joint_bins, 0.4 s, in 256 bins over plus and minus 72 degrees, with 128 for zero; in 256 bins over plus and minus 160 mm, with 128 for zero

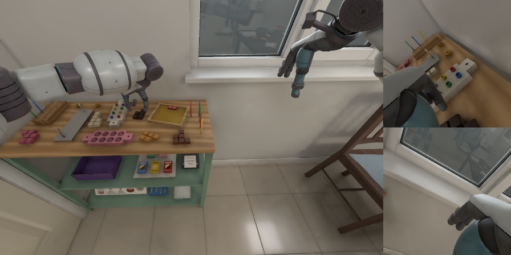R joints 102 50 -48 113 -122 97 -132, 748 -235 280, 0 0 -100, 100 0 0, 119, tips 21 -14 152, 30 130 154, 6 130 155. L joints 117 46 -95 85 64 -111 132, 793 404 49, -7 0 -100, 13 -99 -1, 39, tips 22 -17 153, 22 -98 155, 8 -54 93. Torso joints 383. Base. Camera 233 14 516, 70 12 -70, 17 -99 0

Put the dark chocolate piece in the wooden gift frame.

128 128 128 128 128 128 128 255 128 128 128 128 128 128 128 128 128 129 127 121 127 130 133 130 83 128 128 128 128 128 128 128 128 128 129 128 128 128
